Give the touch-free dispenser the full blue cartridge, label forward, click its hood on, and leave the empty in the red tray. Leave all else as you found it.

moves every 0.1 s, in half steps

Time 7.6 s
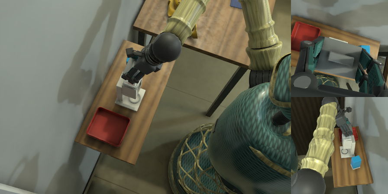C567 R502736378459590515535500594070e591675469

R542476546e552516541
R555500564e563532558
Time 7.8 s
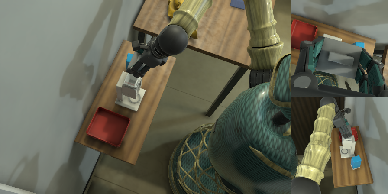C567 R506734382458590515535500594070e597676473

R556528570e565544561
R551550568
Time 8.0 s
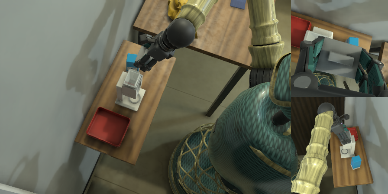C567 R512736390458590515535501594070e604681480

R539570559501500497500
R530582550
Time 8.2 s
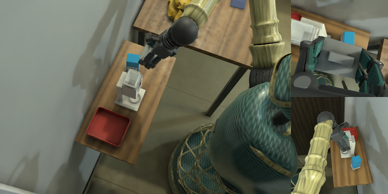C567 R518746398459590515534501594070e610686486

R521590541
R515594533e506552533
